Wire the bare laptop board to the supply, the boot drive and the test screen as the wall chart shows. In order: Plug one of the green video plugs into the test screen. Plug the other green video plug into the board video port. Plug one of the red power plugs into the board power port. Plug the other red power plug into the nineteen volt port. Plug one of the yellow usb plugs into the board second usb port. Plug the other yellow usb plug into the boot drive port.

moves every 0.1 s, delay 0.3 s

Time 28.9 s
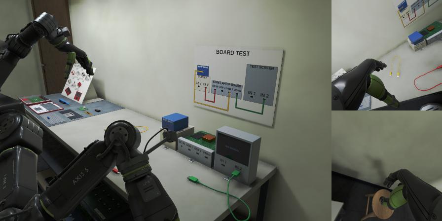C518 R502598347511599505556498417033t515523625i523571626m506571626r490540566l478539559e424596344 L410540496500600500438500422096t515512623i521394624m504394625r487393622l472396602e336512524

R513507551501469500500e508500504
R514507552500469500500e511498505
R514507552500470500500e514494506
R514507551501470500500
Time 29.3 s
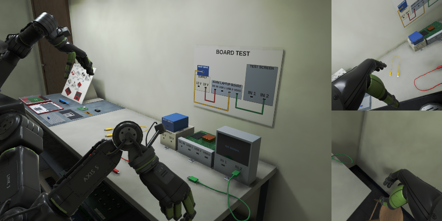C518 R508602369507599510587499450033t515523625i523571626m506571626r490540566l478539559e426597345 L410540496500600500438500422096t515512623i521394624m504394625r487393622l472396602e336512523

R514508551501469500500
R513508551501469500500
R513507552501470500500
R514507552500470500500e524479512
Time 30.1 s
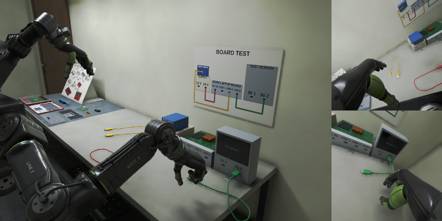C518 R519610413495599510592501539033t515523625i523571626m506571626r490540566l478539559e441588353 L410540496500600500438500422096t515512623i521394624m504394625r487393622l472396602e336512524

R507504528501483499500
R505502519500488500500
R502500510500494500500
hold
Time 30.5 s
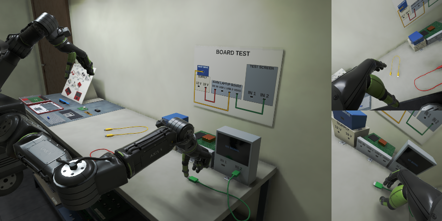C518 R524613431491599508572500570033t515523625i523571626m506571626r490540566l478539559e452577361 L410540496500600500438500422096t515512623i521394624m504394625r487393622l472396602e336512523

hold
hold
hold
hold
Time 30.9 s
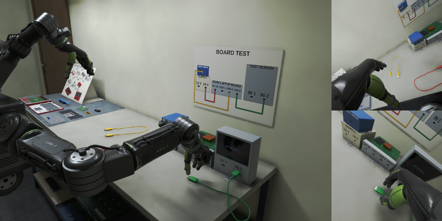C518 R525613435491599508566501575033t515523625i523571626m506571626r490540566l478539559e456572365 L410540496500600500438500422096t515512623i521394624m504394625r487393622l472396602e336512523

R498498499
hold
hold
hold
R500503503
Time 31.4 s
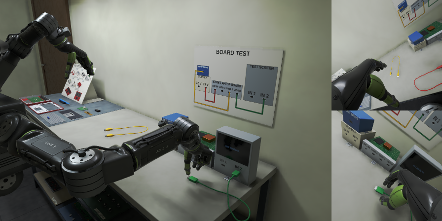C518 R525613435491599508566500575033t515523625i523571626m506571626r490540566l478539559e455573365 L410540496500600500438500422096t515512623i521394624m504394625r487393622l472396602e336512523

R502509505
R504514506500500499500
R504517506499500499500
R502518505499500499500
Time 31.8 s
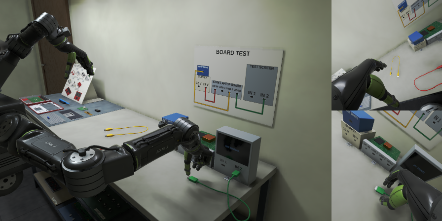C518 R525615435491599508566500575033t515523625i523571626m506571626r490540566l478539559e456572365 L410540496500600500438500422096t515512623i521394624m504394625r487393622l472396602e336512523

R501516503
R500512501
R499508500
R498503500
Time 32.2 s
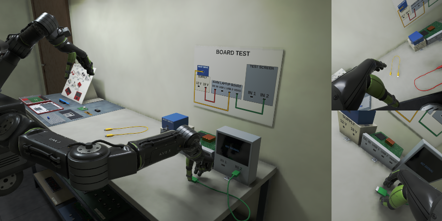C518 R527623438492599507566500575033t515523625i523571626m506571626r490540566l478539559e457570368 L410540496500600500438500422096t515512623i521394624m504394625r487393622l472396602e336512523

hold
Rm500501501
Rm500502501
Rt500506500i500494500m500496501
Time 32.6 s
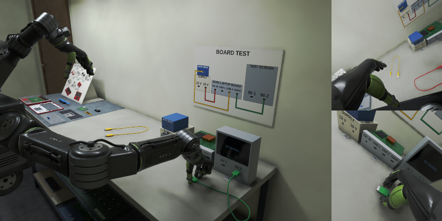C518 R527625438493599507566499575033t515523625i523571626m506570625r490540566l478539559e458570368 L410540496500600500438500422096t515512623i521394624m504394625r487393622l472396602e336512523

R497501499500500500500
Ri500494500
R497501498501500500500t500505500i500494500m500495500
R497501498t500504500i500494500m500495500
R497501498500500500500t500504500i500494500m500495500
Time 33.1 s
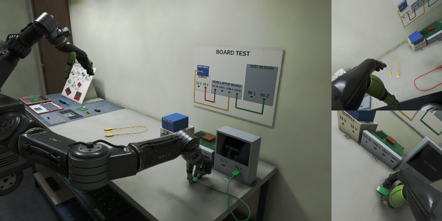C518 R527625438493599508566499575024t515528625i523566626m506568625r490540566l478539559e457570368 L410540496500600500438500422096t515512623i521394624m504394625r487393622l472396602e336512523

Rt500499500i500499499m500495500
Rt501508498i499494498m500497499
Rt502522492i498488495m500492496r500500497l501501498
Rt504534485i497483493m499487493
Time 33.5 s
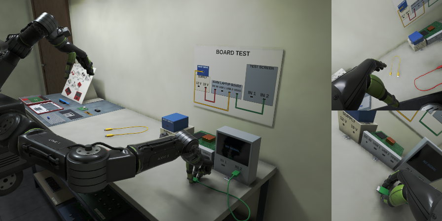C518 R527625438494599509566497575018t515530625i524562627m506564626r490540566l478539559e457571367 L410540496500600500438500422096t515512623i521394624m504394625r487393622l472396602e336512523

Rt505536484i497482493m499486493r500500497l501501497
R498500500t505534485r500500497
Ri498481493r500500497l501500498
Rr500500497l500500498
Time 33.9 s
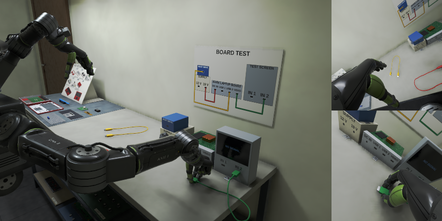C518 R527625437494599509566498575015t515532624i523561625m506562624r490540564l479540558e457571367 L410540496500600500438500422096t515512623i521394624m504394625r487393622l472396602e336512523

Rr500500497l500500498
Rl501498499
Ri495482493
hold
hold
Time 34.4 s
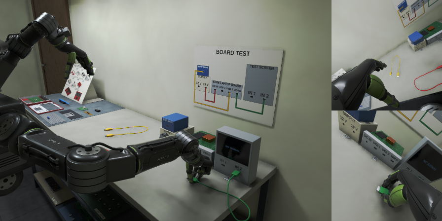C518 R527625437494599509566498575015t515532624i525560626m506562625r490540560l479540554e457571367 L410540496500600500438500422096t515512623i521394624m504394625r487393622l472396602e336512523

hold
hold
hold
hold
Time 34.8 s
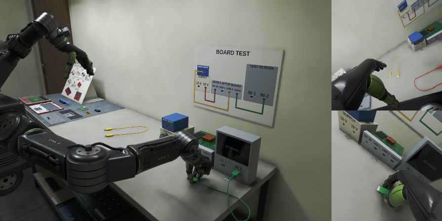C518 R527625438494599509566498575015t514532624i523561626m506562624r490540559l479538554e457571367 L410540496500600500438500422096t515512623i521394624m504394625r487393622l472396602e336512523

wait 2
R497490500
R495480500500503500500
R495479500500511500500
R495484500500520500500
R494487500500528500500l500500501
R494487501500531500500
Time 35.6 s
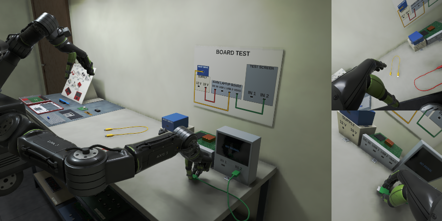C518 R526620437494599509569498573014t515532624i523561626m506562624r490540559l479538554e456572366 L410540496500600500438500422096t515512623i521394624m504394625r487393622l472396602e336512523

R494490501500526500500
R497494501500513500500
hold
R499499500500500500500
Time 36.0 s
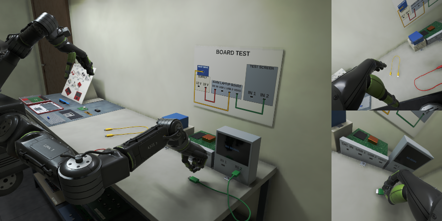C518 R524615437498599511592498540000t516548619i522554624m506553620r490540559l479538555e454575363 L410540496500600500438500422096t515512623i521394624m504394625r487393622l472396602e336512523

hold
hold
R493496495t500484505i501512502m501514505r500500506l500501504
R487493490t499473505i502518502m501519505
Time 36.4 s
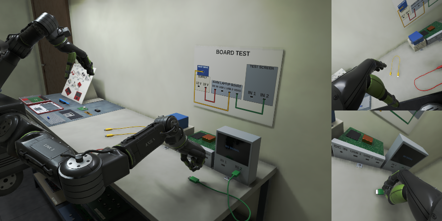C518 R524615438498599511594498534000t516549619i522554624m506553620r490540559l479538555e454575363 L410540496500600500438500422096t515512623i521394624m504394625r487393622l472396602e336512523

R482489485r500500505
R481483483m500508501
R485477487r500500501l500500501
R491474493t500499501i500500499
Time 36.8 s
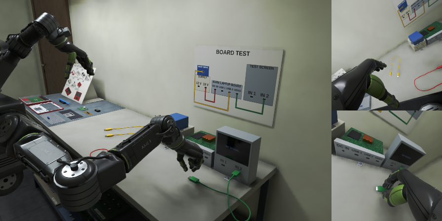C518 R520613435498599511594498534020t515532623i523567626m506567625r490540564l479539558e452578361 L410540496500600500438500422096t515512623i521394624m504394625r487393622l472396602e336512523

R496476498i500499500
R499481501
R500490501
R499496500
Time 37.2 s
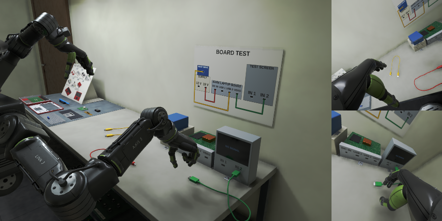C518 R515604430499599511594497534035t515522624i524572625m506571625r490540565l478539559e449583358 L410540496500600500438500422096t515512623i521394624m504394625r487393622l472396602e336512523

hold
hold
R502502501500497500500
R505506503500493500500
R508510504500488500500
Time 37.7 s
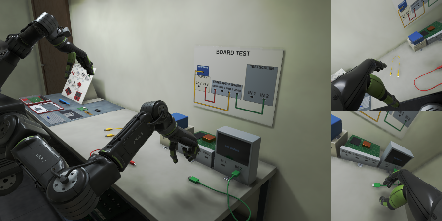C518 R515600430498599511594498534034t515522625i524571626m506571625r490540566l478539559e450582359 L410540496500600500438500422096t515512623i521394624m504394625r487393622l472396602e336512523

R509513504500485501500
R511514505500483501500
R512515505500483501500
R511514505500484500500
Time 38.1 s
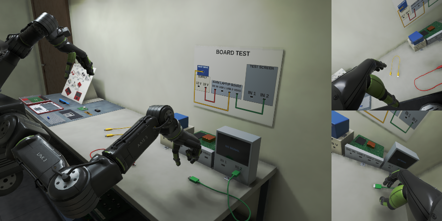C518 R518604431496599511589498546034t515522625i524571626m506571625r490540566l478539559e450581360 L410540496500600500438500422096t515512623i521394624m504394625r487393622l472396602e336512523

R509513505500485500500
R507510504500488500500
R505506502500492500500
R502502501500496500500
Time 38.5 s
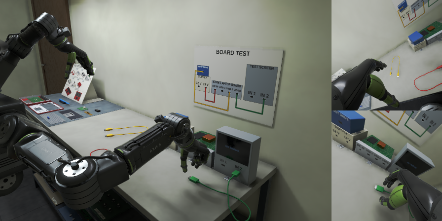C518 R523611433492599509575500567034t515522625i524571626m506571625r490540566l478539559e453577362 L410540496500600500438500422096t515512623i521394624m504394625r487393622l472396602e336512523

hold
hold
hold
R500503502
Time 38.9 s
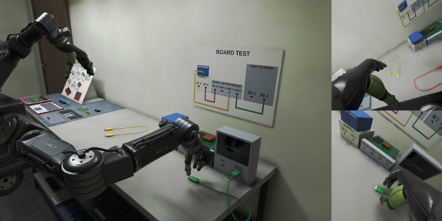C518 R525613434491599508567500574034t515522625i524571626m506571625r490540566l478539559e455573365 L410540496500600500438500422096t515512623i521394624m504394625r487393622l472396602e336512523

R502508504
R504513506500500499500
R504516507
R502517506
R500515503
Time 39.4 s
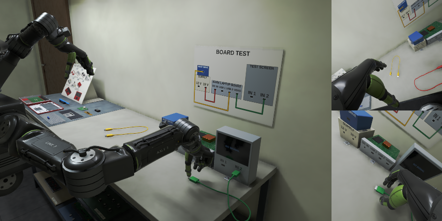C518 R526615435491599508567500574034t515522625i524571626m506571625r490540566l478539559e456572366 L410540496500600500438500422096t515512623i521394624m504394625r487393622l472396602e336512523

R499511501
R499507500
hold
hold
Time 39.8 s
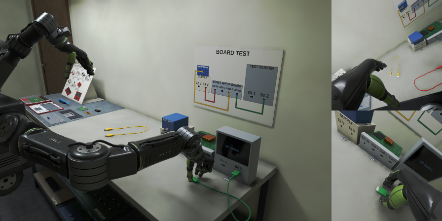C518 R528623437492599508567500574034t515522625i524571626m506571625r490540566l478539559e457570368 L410540496500600500438500422096t515512623i521394624m504394625r487393622l472396602e336512523

R498500500500500499500t500506500i500493500m500496501
hold
R498500499501500499500t500506500i500493500m500495500
R498501499t500505500i500493500m500494500
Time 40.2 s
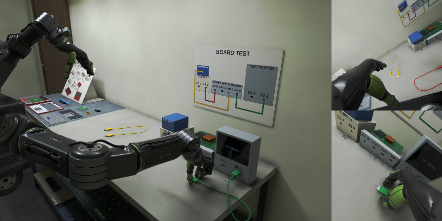C518 R528625437492599508567500574034t515522625i524571626m506571625r490540566l478539559e457570368 L410540496500600500438500422096t515512623i521394624m504394625r487393622l472396602e336512523

Rt500505500i500493500m500494500
Rt500500499i499497499m500495500
Ri499499499m500495500
Rt501509498i499493498m500497499
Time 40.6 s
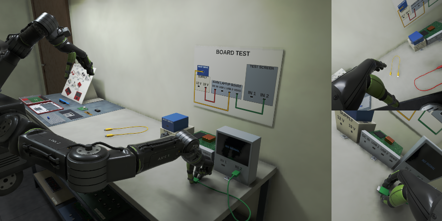C518 R528625437494599509567497574021t515529625i524563626m506566625r490540566l478539559e457571367 L410540496500600500438500422096t515512623i521394624m504394625r487393622l472396602e336512523

Rt502524493i498487496m500492496r500501498l501501498
Rt504535486i497482493m499487493r500500497
Rt505537483i496481492m499485492l501501497
Rt505536484i496480492m499485493r500500497
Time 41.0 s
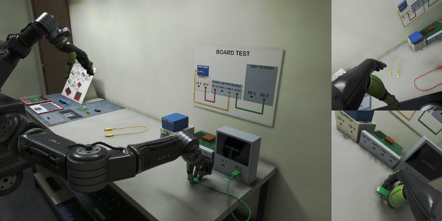C518 R528625437494599509567497574018t515528624i524561626m506561625r490540566l478539559e457571367 L410540496500600500438500422096t515512623i521394624m504394625r487393622l472396602e336512523

Rr500500497l500500498
Rl500500498
Rr500500498l501498498
hold
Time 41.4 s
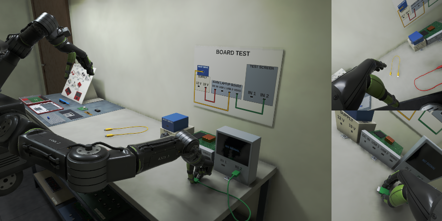C518 R528625437494599509567498574015t514531624i524560626m507562625r490540562l479540556e457571367 L410540496500600500438500422096t515512623i521394624m504394625r487393622l472396602e336512523

hold
hold
hold
hold
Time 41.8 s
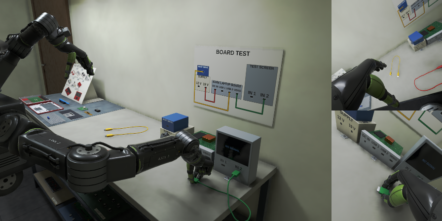C518 R528625437494599509567498574015t514531624i524560626m507562625r490540560l479538554e457571367 L410540496500600500438500422096t515512623i521394624m504394625r487393622l472396602e336512523

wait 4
R497490500
R495481500500502500500
R494479501500511500500
R494484501500521500500
R494486501500527500500
R494486501500530500500
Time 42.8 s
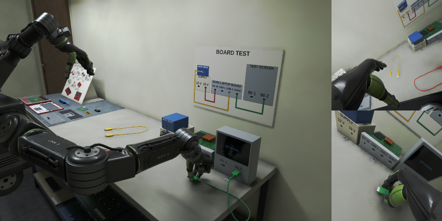C518 R527622437494599509568498573015t514531624i524560626m507562625r490540560l479538554e456572366 L410540496500600500438500422096t515512623i521394624m504394625r487393622l472396602e336512523

R492488501500532499500
R490490501500532499500
R488495502501532500500
R487499502501532500500
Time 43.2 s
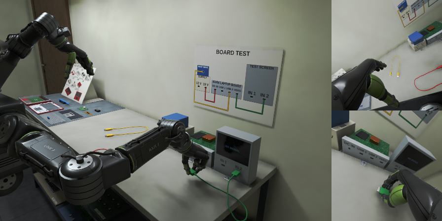C518 R525616437497599511590498543015t514531624i524560626m507562625r490540560l479538554e454576364 L410540496500600500438500422096t515512623i521394624m504394625r487393622l472396602e336512524

R487502502500532501500
R488504503500532501500e514476520
R490505505500532500500e515475526
R493505508500531500500
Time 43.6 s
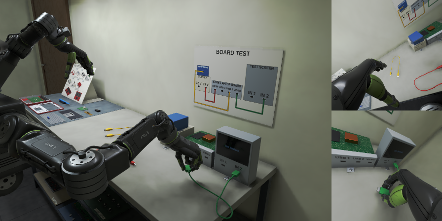C518 R521614438503599512600497497015t514531624i524560626m507562625r490540560l479538554e456573365 L410540496500600500438500422096t515512623i521394624m504394625r487393622l472396602e336512523

R499502509500528500500
R503501507500524500500e511476534
R503499505500519500500e507480528
R502498503500513500500e504484521
